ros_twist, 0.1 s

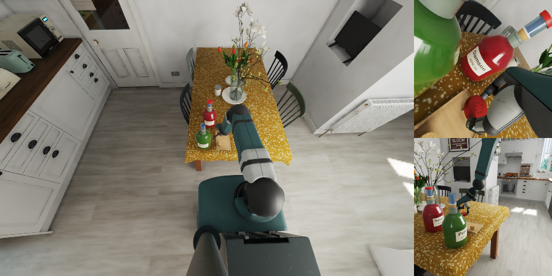R 650 42 131, 5 -15 -99, 97 26 1, 26, tips 15 17 124, 14 73 125, 7 43 65. Camera 7 171 1150, 50 -1 -87, -3 -100 0

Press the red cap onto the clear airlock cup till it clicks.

twist: {linear: {x: -0.015, y: 0.061, z: 0.233}, angular: {x: 0.00, y: -0.03, z: 0.11}}
gripper: {position: 0.012}
thumb: {thumb_x: 0.000, thumb_y: 0.000, thumb_z: 0.000}
index: {index_x: 0.000, index_y: 0.000, index_z: 0.000}
middle: {middle_x: 0.000, middle_y: 0.010, middle_z: -0.014}
